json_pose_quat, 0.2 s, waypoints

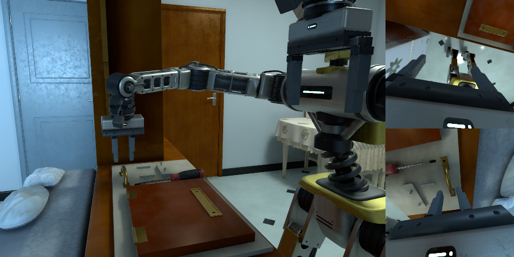R 584 -209 82, 1 -15 -99, 100 6 0, 32. L 310 234 270, 0 0 -100, 0 -100 0, 110. Base. Camera 619 563 298, -30 -94 -17, -95 30 0
{"right": {"position": [0.584, -0.209, 0.082], "rotation": [0.054, 0.684, 0.726, -0.053], "gripper": 0.032}, "left": {"position": [0.310, 0.234, 0.270], "rotation": [0.000, 1.000, 0.001, 0.000], "gripper": 0.110}, "base": [0.000, 0.000, 0.000]}

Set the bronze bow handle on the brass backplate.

{"right": {"position": [0.585, -0.208, 0.071]}}
